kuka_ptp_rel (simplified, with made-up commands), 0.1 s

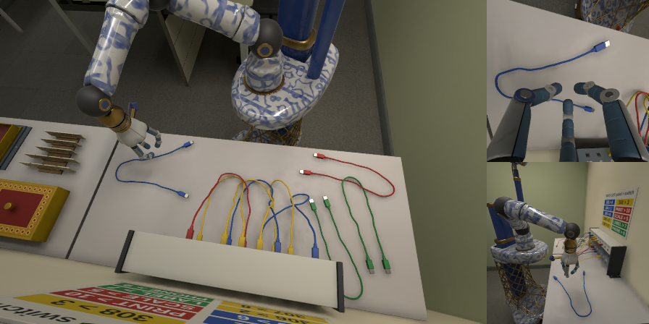R joints 59 57 64 88 -48 74 -85, 521 -167 911, -9 8 -99, -12 99 9, 24, tips 0 -19 147, 17 10 146, -18 11 147. Torso joints 526. Base. Camera 629 330 1566, -32 -28 -90, -56 83 -5

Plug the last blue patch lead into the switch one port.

PTP_REL {A1 -1.34, A2 2.26, A3 -1.40, A4 -3.01, A5 2.88, A6 5.57, A7 -0.67}
GRIP(24.2)
